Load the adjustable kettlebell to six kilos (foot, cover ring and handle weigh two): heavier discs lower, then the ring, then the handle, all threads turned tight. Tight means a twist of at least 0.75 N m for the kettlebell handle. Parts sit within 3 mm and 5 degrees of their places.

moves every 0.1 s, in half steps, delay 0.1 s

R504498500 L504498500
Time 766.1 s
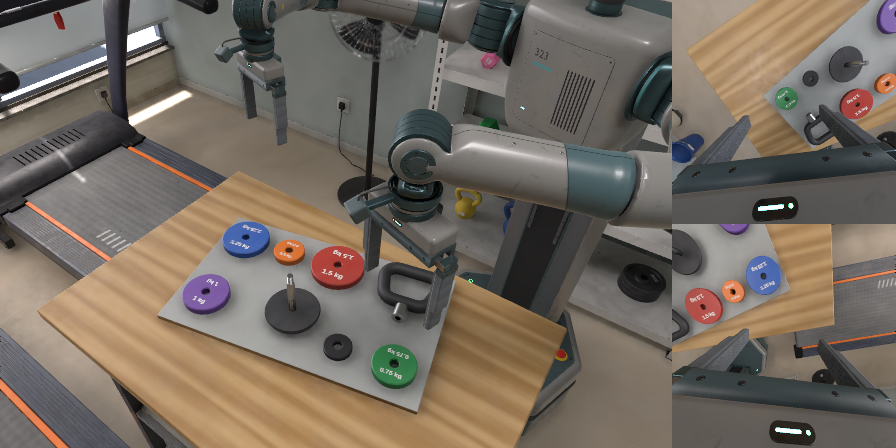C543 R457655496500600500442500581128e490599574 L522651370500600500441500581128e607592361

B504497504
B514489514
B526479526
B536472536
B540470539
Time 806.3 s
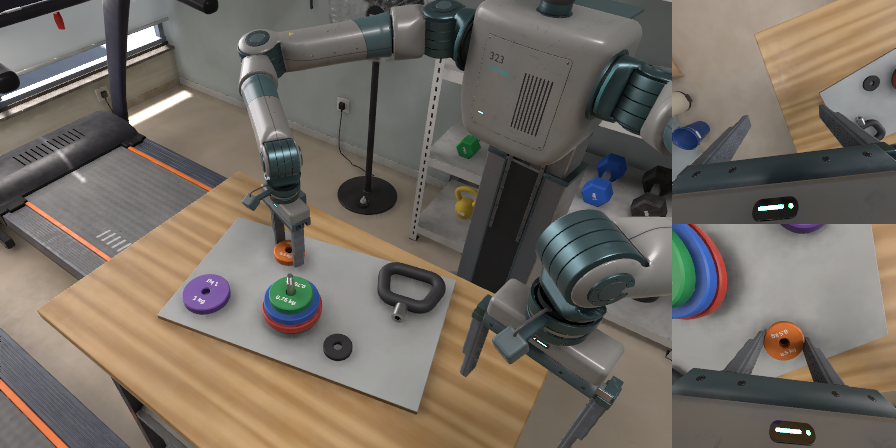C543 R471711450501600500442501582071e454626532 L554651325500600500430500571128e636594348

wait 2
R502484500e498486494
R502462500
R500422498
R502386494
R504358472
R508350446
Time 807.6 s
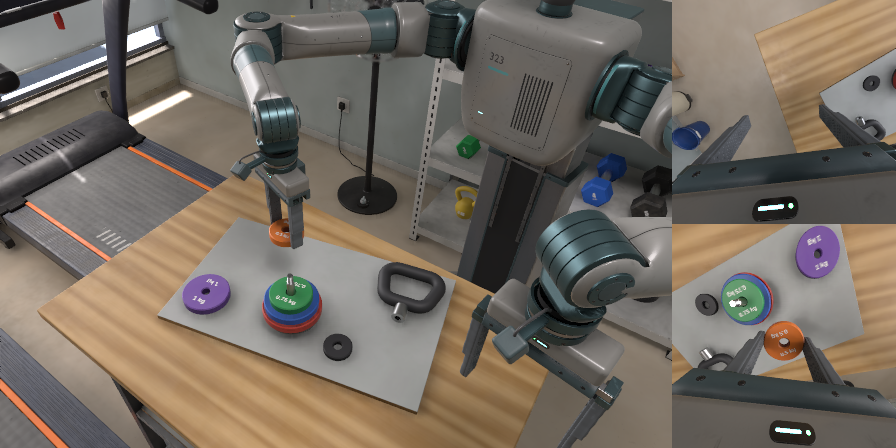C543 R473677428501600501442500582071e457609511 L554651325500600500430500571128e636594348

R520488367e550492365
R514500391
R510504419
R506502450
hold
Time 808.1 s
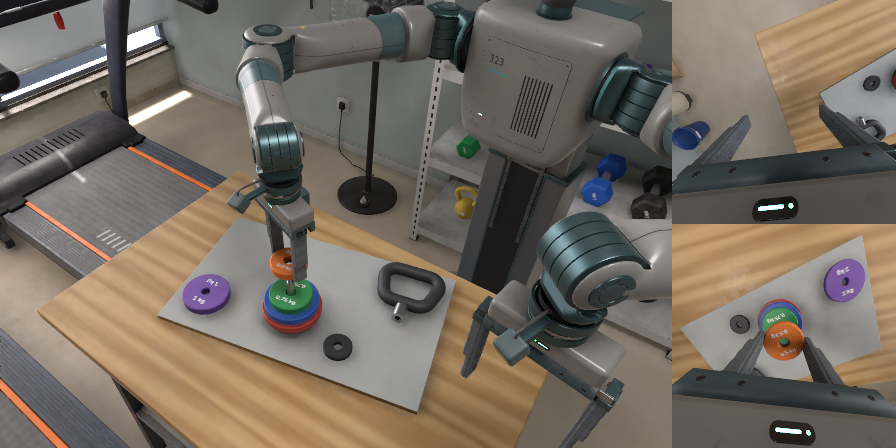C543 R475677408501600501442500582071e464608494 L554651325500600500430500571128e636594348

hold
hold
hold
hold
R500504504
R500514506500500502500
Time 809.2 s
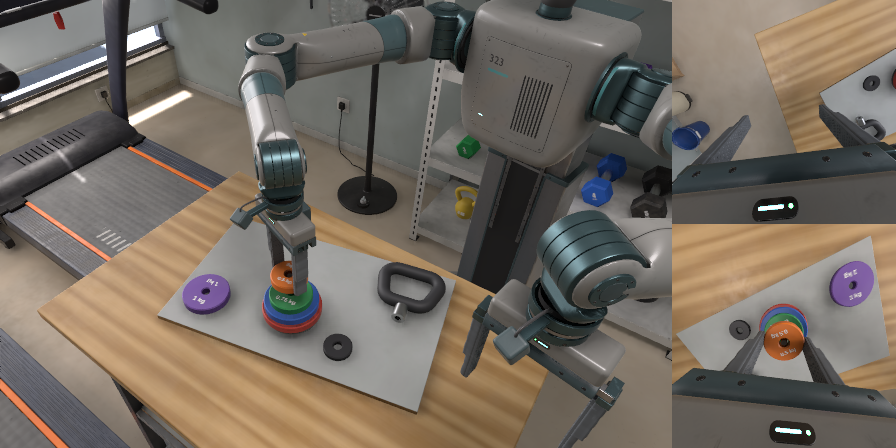C543 R475684406500600500442500582071e465611491 L554651325500600500430500571128e636594348

R502542502
R500536502
R500526502
hold
hold
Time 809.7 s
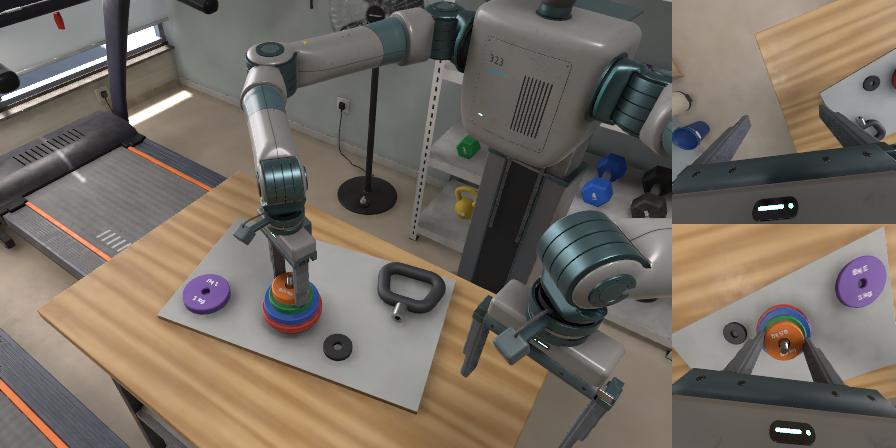C543 R475691406500600500442500582071e465616491 L554651325500600500430500571128e636594348

hold
hold
R500500504500500500515
hold
hold
hold
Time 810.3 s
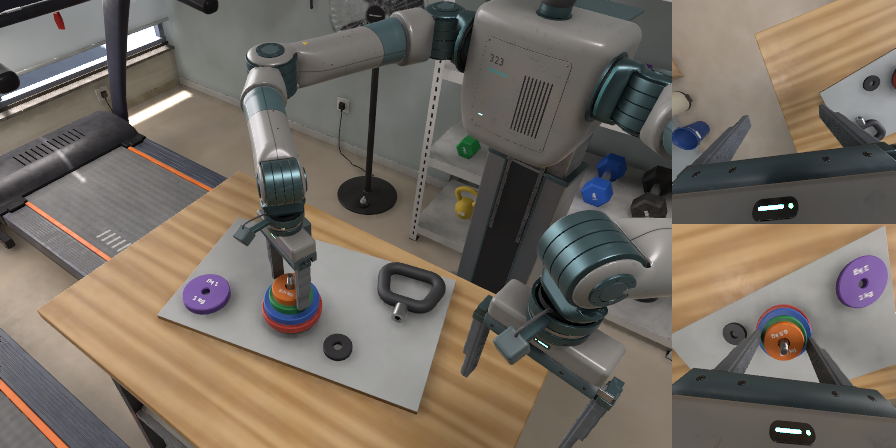C543 R475692406500600500442500582086e465616491 L555651325500600500430500571128e636594348

R502492502
R502478502
R500448502
R500412502
R513386493500504500500
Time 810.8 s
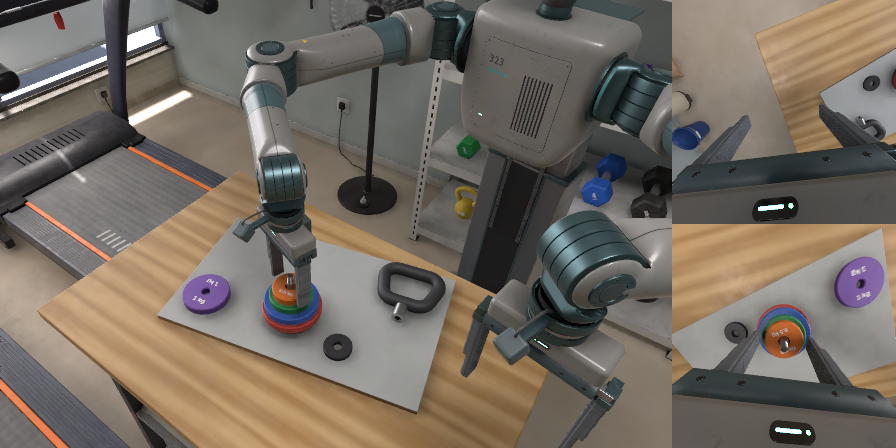C543 R475686406500600500442500582086e465613491 L554651325500600500430500571128e636594348

R536378475500512500500
R564412453500522500492
R585472432500534500500
R592538425500542500500
R588592428500546500500
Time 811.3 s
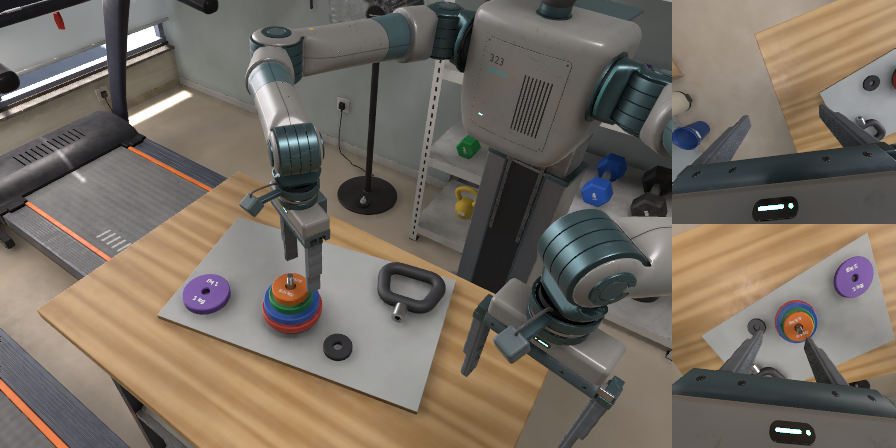C543 R484672399500600500452500588078e469606484 L555651325500600500430500571128e636594348

R575620439500546500500
R562630452498542500500
R549624466498534500500
R534610476498524500500
R521592488498516500500
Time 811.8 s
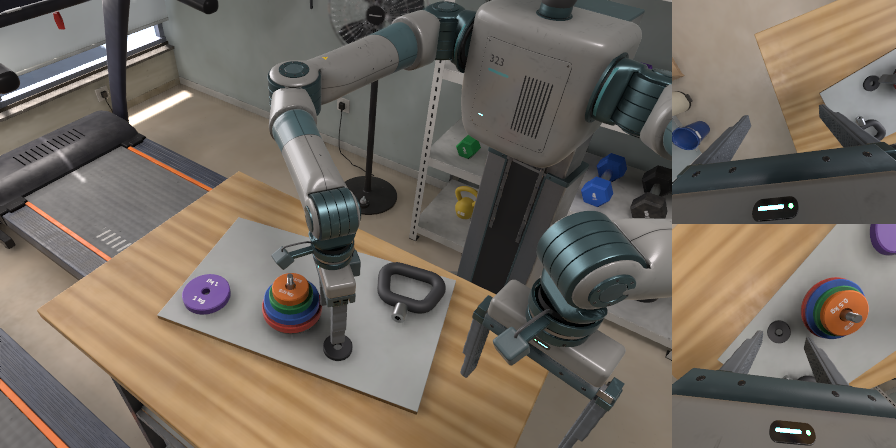C543 R497694387500600501478499598078e478617471 L554651325500600500430500571128e636594348

R513574493
R506552498
hold
hold
hold
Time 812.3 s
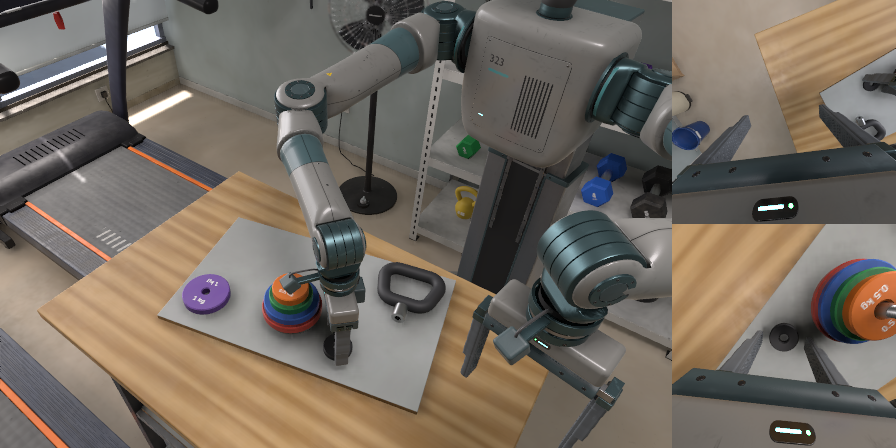C543 R499707386500600500483500599078e481625468 L554651325500600500430500571128e636594348

hold
R500500504
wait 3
R500498504
hold
hold
R500506504
R502514504
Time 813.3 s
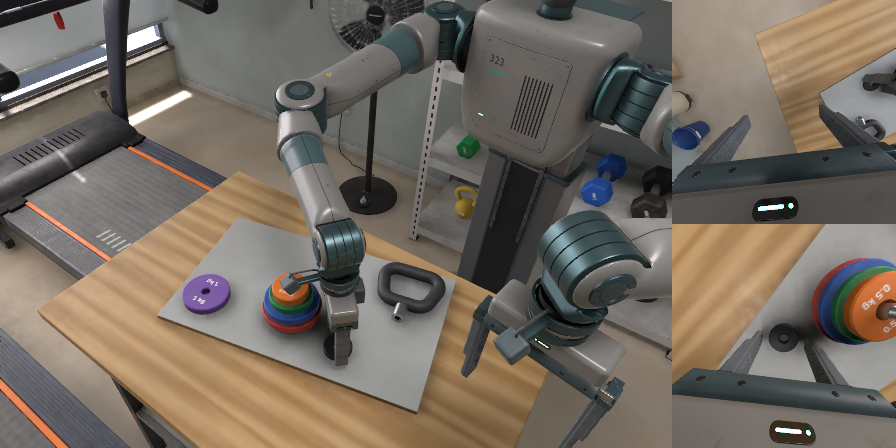C543 R499707386500600500483500599078e481626469 L555651325500600500430500571128e636594348

R502520504
R502518504
R502512504
R502506504500500500460
R500502502500500500460
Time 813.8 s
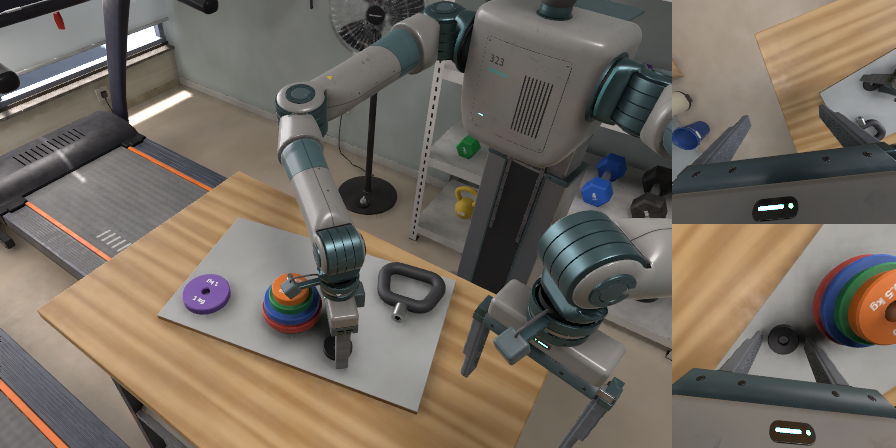C543 R499710386500600500483500599078e481628469 L555651325500600500430500571128e636594348

R500498502500500500460
R500498502500500500490
R500498502500500502490
R500498504500500502490
hold
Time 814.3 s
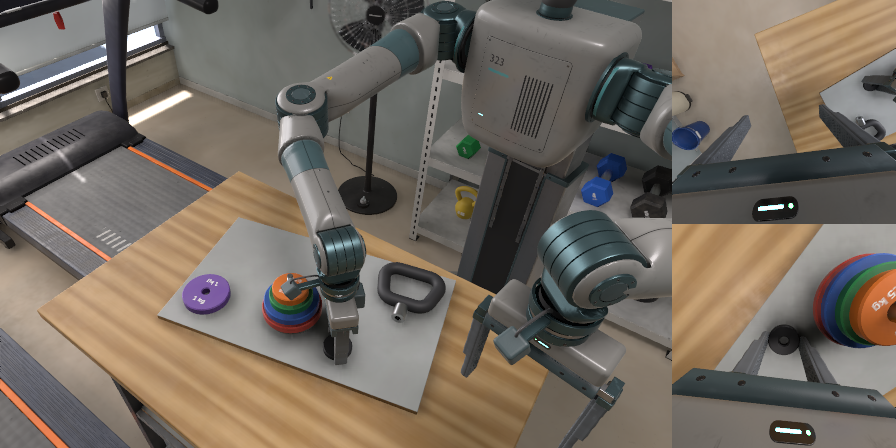C543 R499711386500600500483500599057e481628468 L555651325500600500430500571128e636594348

hold
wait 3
R500486502
R500468502
R502434502
R502402504
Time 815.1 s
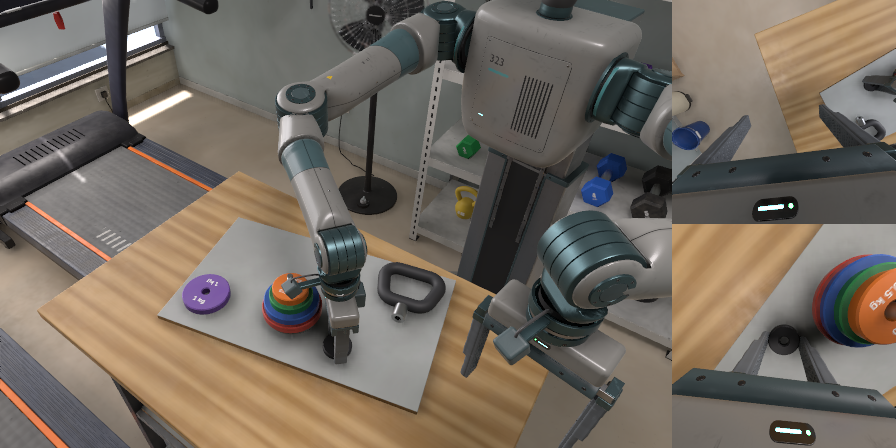C543 R499709386499600500483500599057e481626469 L554651325500600500430500571128e636594348

R498372506
R491354511
R474354526
R453366545500500498500e467422540
R429402563
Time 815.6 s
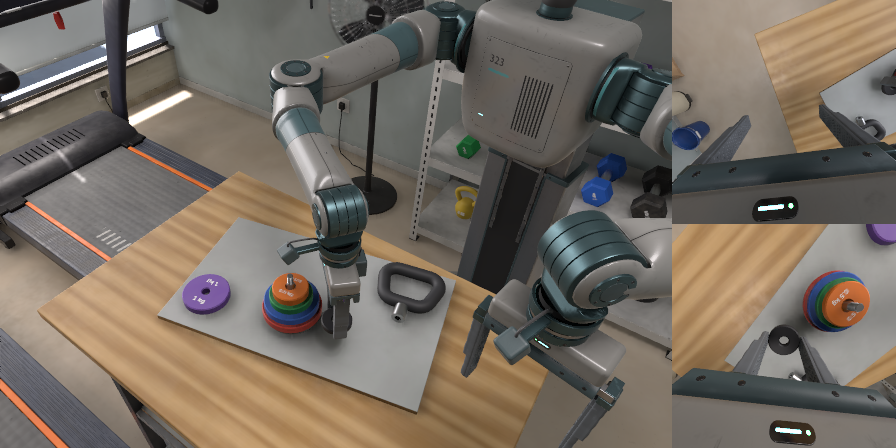C543 R497685388499600500483500599057e477611472 L555651325500600500430500571128e636594348

R412438578
R408474583
R408494581
R425504569
R444508552
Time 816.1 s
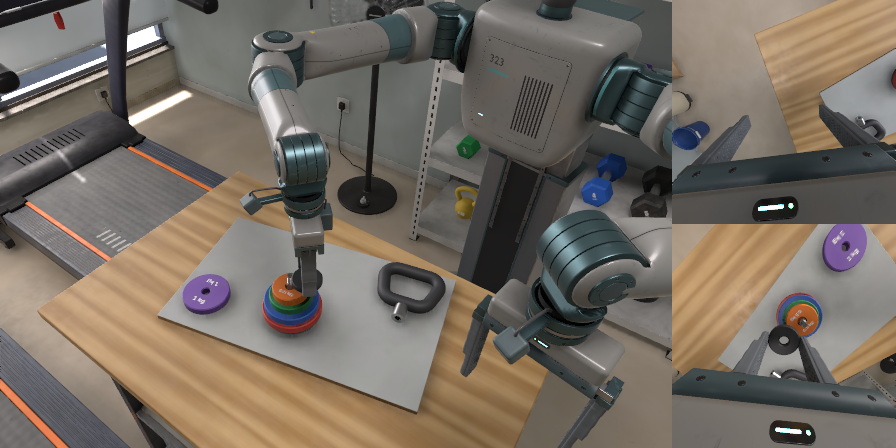C543 R483675400500600500483500599057e468607485 L554651325500600500430500571128e636594348

R465504534
R483502519
hold
hold
hold
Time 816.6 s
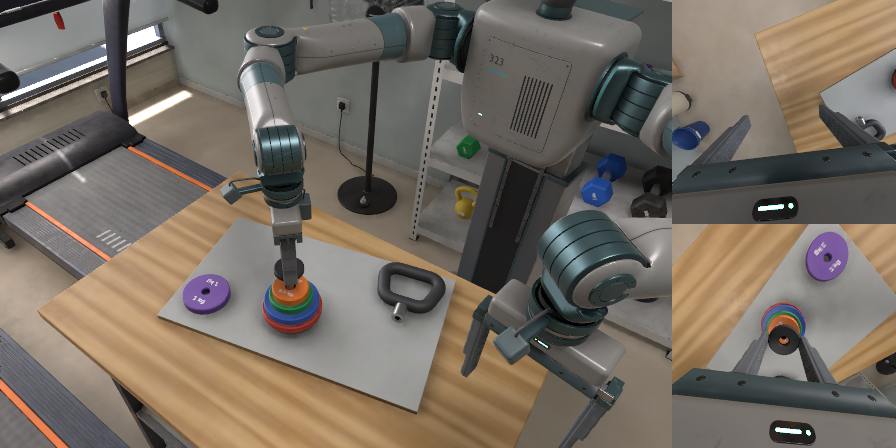C543 R475677406500600500483500599057e465608491 L555651325500600500430500571128e636594348

R500508502
R500518502
R500530502
R500538502
R502542502
R502542502
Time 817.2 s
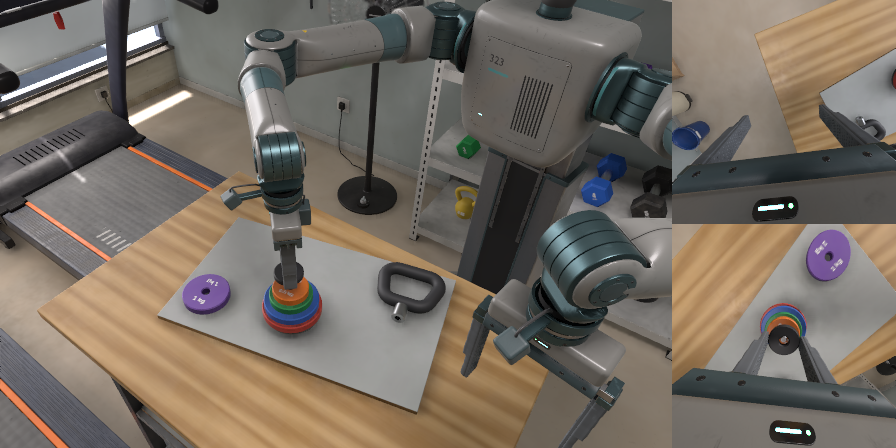C543 R475681406500600500483500599057e465611491 L554651325500600500430500571128e636594348

R502534502
R500524502
R500514502
hold
hold
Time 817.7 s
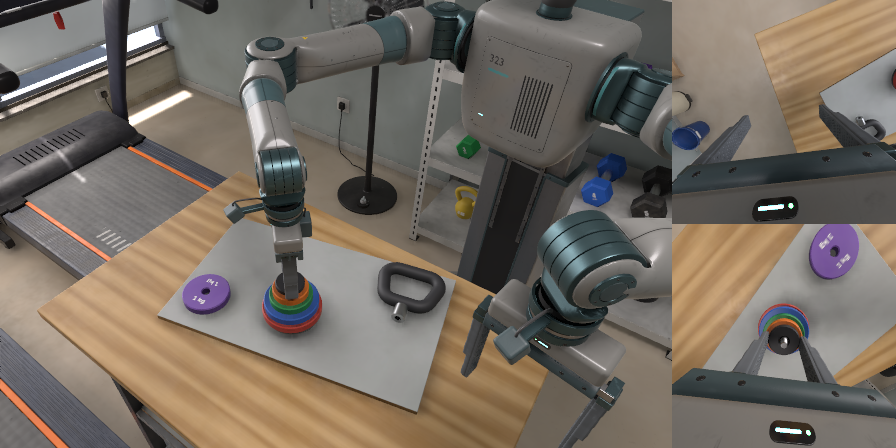C543 R476687406500600500483500599057e465614491 L555651325500600500430500571128e636594348

hold
R500500504500500500514
hold
hold
hold
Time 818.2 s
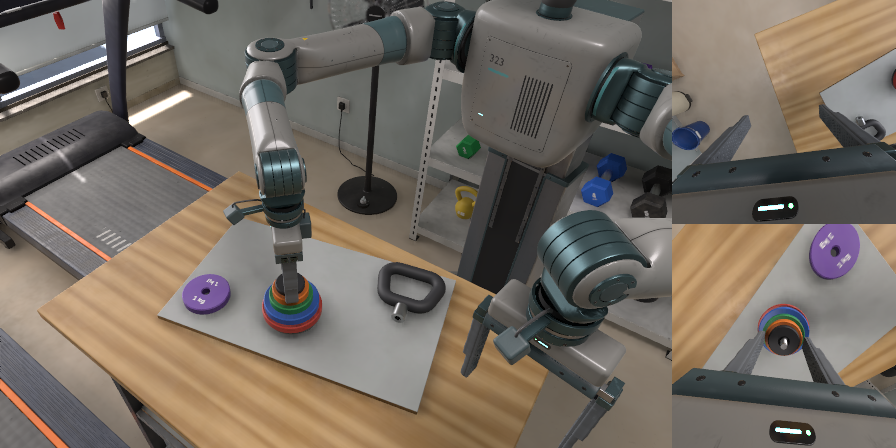C543 R475687406500600500483500599071e465614491 L554651325500600500430500571128e636594348

R502494502
R502482502
R506466504500502500500
R527444514500510500500
R556430526500520500483
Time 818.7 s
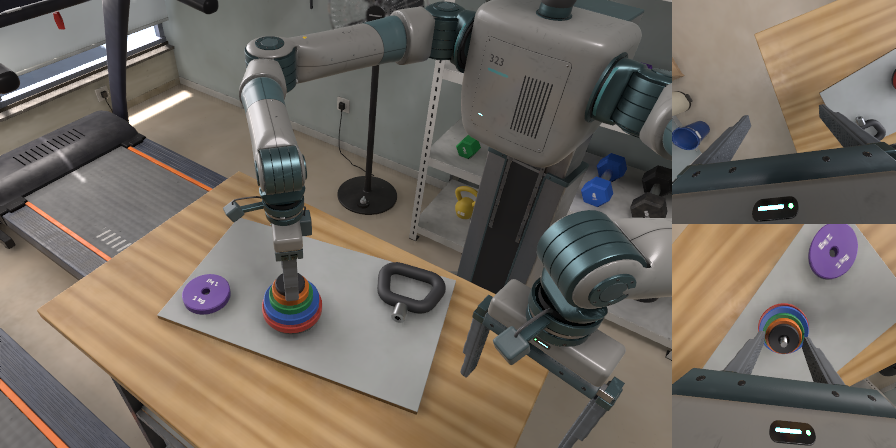C543 R476684407500600500484500599071e465612491 L554651325500600500430500571128e636594348

R595444541500530502500
R626470556500536500500e497474508
R650498565500540500500e500490502
R657514568500538498500
R663522570500538498500
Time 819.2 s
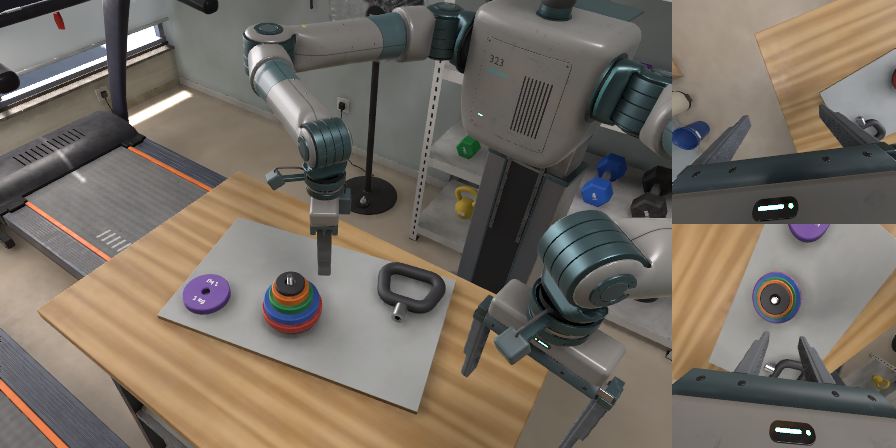C543 R495678414499600500504500600054e464607493 L555651325500600500430500571128e636595348

R663526570500536498500
R665528571502536498500
R663530570502534498500
R652542566502532498500
R634560558500528498500
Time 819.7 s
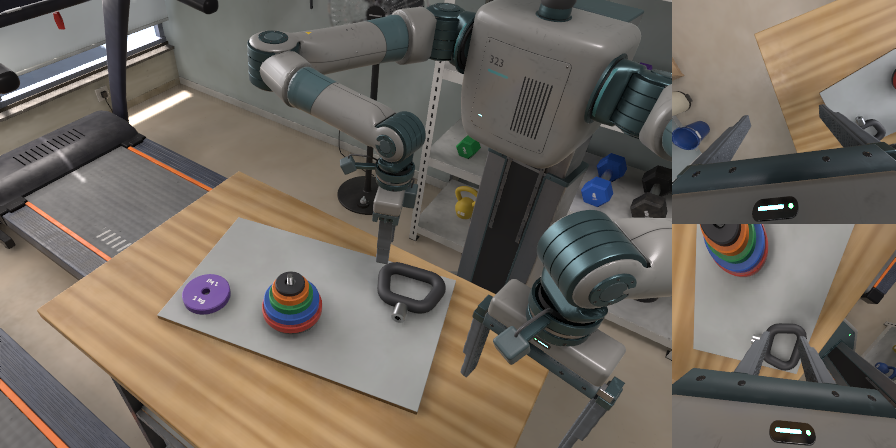C543 R529684427499600500529500596054e468610485 L555651325500600500430500571128e636595348

R601582546500520498500
R566598531500514498500
R535592519
R515576511e508552495
R508548507
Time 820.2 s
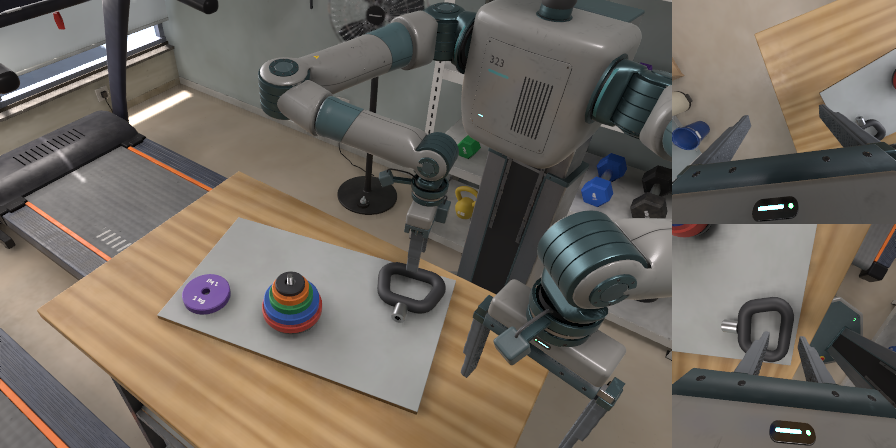C543 R542700433499600501538500592054e472622479 L554651325500600500430500571128e636595348

hold
hold
hold
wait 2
R500510502498498500500
R500522502
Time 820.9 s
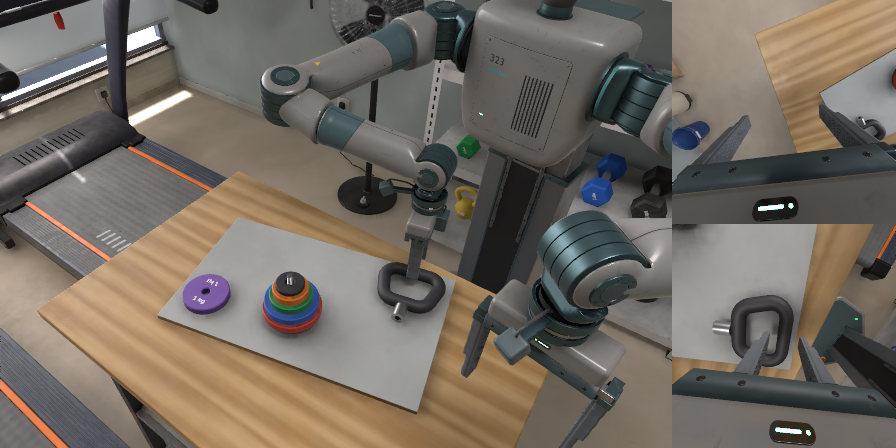C543 R542703433500600500538500592054e473623479 L555651325500600500430500571128e636594348

R502532504
R500534504500498498500
R500532504
R500526504
R502518504
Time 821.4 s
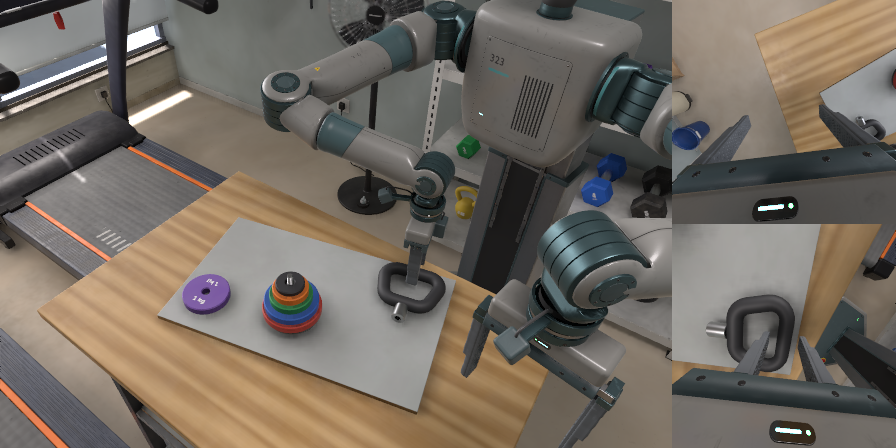C543 R542709433500600500537500593054e473628480 L555651325500600500430500571128e636594348

R502508502500500500460
R502502502500500500460
R500500502500500500461
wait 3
R508496499502508498500
R519490491506518496500
